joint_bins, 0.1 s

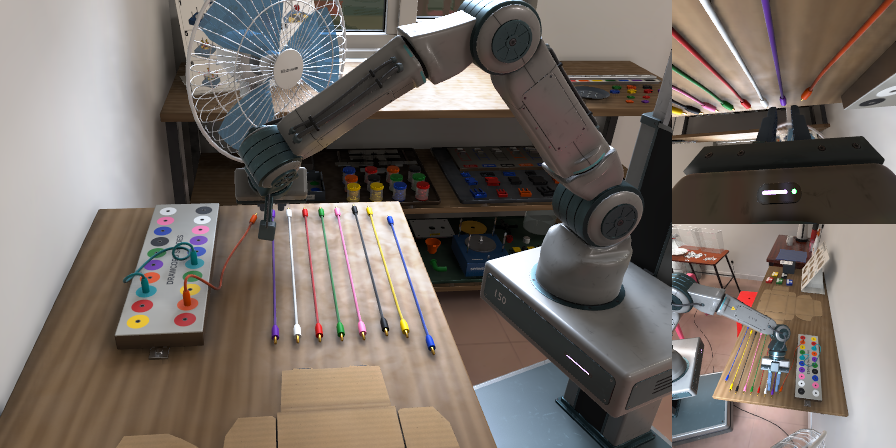R joints 10 33 -3 90 -46 71 -61, 549 -259 32, -24 -66 -71, 94 -34 0, 19. Torso joints 305. Camera 869 646 545, -38 -78 -50, -90 43 2

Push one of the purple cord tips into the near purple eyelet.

128 129 128 129 128 126 130 45 128
